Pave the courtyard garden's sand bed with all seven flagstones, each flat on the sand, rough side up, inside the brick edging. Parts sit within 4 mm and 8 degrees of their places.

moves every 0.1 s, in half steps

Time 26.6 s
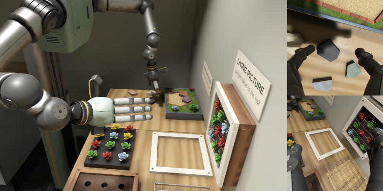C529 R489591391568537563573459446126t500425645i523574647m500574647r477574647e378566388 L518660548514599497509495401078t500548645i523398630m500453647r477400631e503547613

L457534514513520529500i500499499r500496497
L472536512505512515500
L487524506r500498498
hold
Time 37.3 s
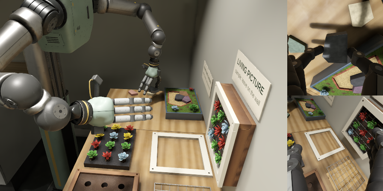C529 R489591391568537563573459446126t500425645i523574647m500574647r477574647e377567388 L517656555498600499573502569043t500532645i523412640m500471646r477413641e499554620

L610500518499448497500e509498480
L608500517499450497500e513502470
L599502517500454500500i500502501e514502464
L584504515500460500500
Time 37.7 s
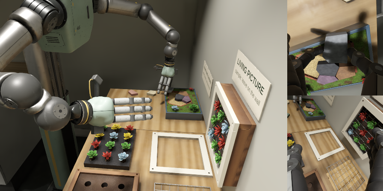C529 R489591391568537563573458446126t500425645i523574647m500574647r477574647e377566388 L540657558498600498543502590043t500532645i523415642m500471646r477413641e502554614

L563504511499470497500
L541506510499480497500
L519504507
hold
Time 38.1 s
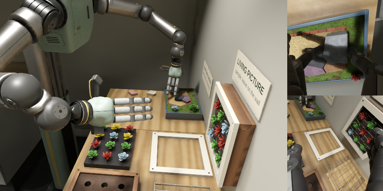C529 R489591391568537563573458446126t500425645i523574647m500574647r477574647e377567388 L548658559499600498532502595043t500532645i523415642m500471646r477413641e503555610

L498498503501500498500
hold
hold
L497500501
L497502498501500503500
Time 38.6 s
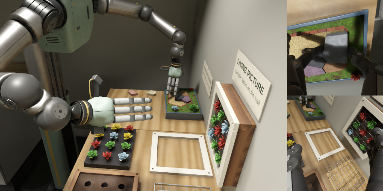C529 R489591391568537563573459446126t500425645i523574647m500574647r477574647e377566388 L548658559500600498532501595043t500532645i523415642m500471646r477413641e503555610

L497506498
L497510501
L500512500
L501512498
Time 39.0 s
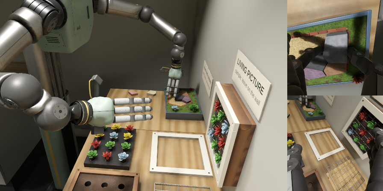C529 R489591391568537563573459446126t500425645i523574647m500574647r477574647e377566388 L548661558498600499532502595043t500532645i523415642m500471646r477413641e503556607

L500510500
L498506503
L498502503504500498500
L498502503
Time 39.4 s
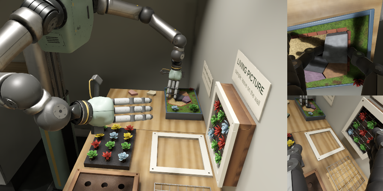C529 R489591391568537563573459446126t500425645i523574647m500574647r477574647e377566388 L548663558499600500532500595043t500532645i523415642m500471646r477413641e504557606

L497502501505500499500
L497502501506500497500
hold
hold
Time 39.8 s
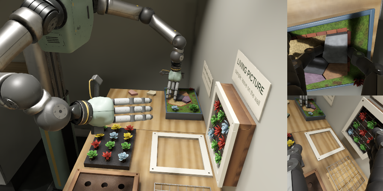C529 R489591391568537563573459446126t500425645i523574647m500574647r477574647e377567388 L548663558501600504532496595043t500532645i523415642m500471646r477413641e504558604

hold
L498500503t500496499m500506499
Lt500499500m500502500
L499498502t500501500m500499500
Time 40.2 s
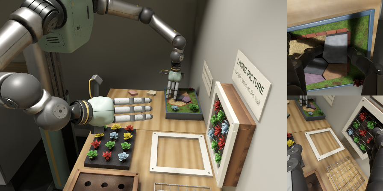C529 R489591391568537563573459446126t500425645i523574647m500574647r477574647e377567388 L548664558501600504532496595043t500532645i523415642m500471647r477413641e504558604

L499492502
L497476501t500501500m500499500
L495462501500498500500t500501500m500499500
L479468492500490500500t500503500i500494497m500496500r500495497
